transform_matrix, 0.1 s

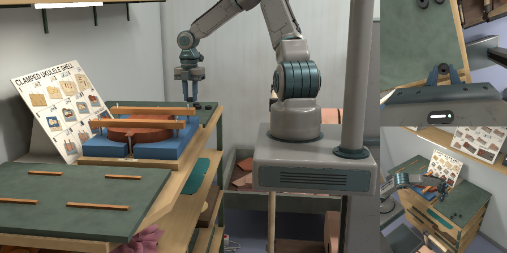R 446 -345 982, 0 0 -100, -98 22 0, 26. Base. Camera 104 1244 1346, 20 -94 -28, -98 -20 -4
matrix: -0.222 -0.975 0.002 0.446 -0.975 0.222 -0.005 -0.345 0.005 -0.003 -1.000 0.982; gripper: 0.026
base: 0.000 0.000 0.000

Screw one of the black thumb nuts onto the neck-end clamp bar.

matrix: 0.020 -1.000 -0.003 0.439 -1.000 -0.020 0.001 -0.300 -0.001 0.003 -1.000 1.006; gripper: 0.000
